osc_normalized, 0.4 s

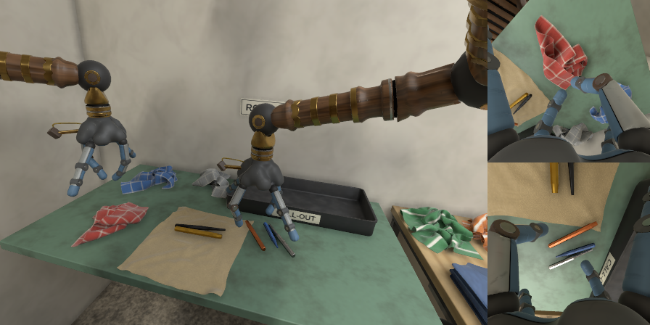R 566 -95 84, 0 0 -100, 79 -62 0, 92, tips 0 -62 179, 146 0 158, 0 49 179, -146 0 158. L 509 359 158, 0 -1 -100, -18 98 0, 18, tips 0 19 179, 146 0 158, 0 -19 179, -143 0 160. Base. Camera -42 -196 485, 90 22 -36, 26 -96 6

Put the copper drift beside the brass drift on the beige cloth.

[0.001, -0.006, -0.035, 0.002, -0.010, -0.014, 0.42, 0.000, 0.094, -0.031, 0.000, 0.000, 0.000, 0.000, -0.096, -0.089, 0.000, 0.000, 0.000, 0.000, 0.000, 0.000, 0.000, 0.000, 0.000, 0.82, 0.000, 0.000, 0.000, 0.000, 0.000, 0.000, 0.000, 0.000, 0.000, 0.000, 0.000, 0.000, 0.000, 0.000, 0.000]
